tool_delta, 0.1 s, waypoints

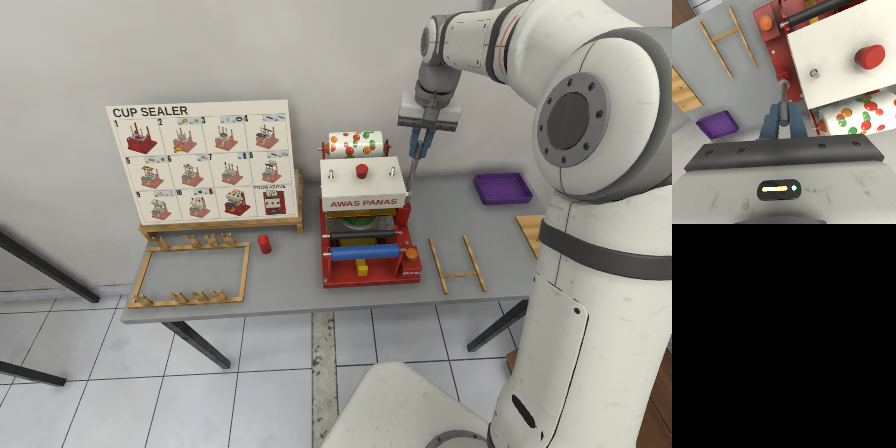R 179 443 529, 1 100 2, -98 0 18, 13. Base. Head 36 53. Camera 736, 0 80 60, 100 0 0

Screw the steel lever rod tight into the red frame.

R500502503499502502487 B500500501 E498500
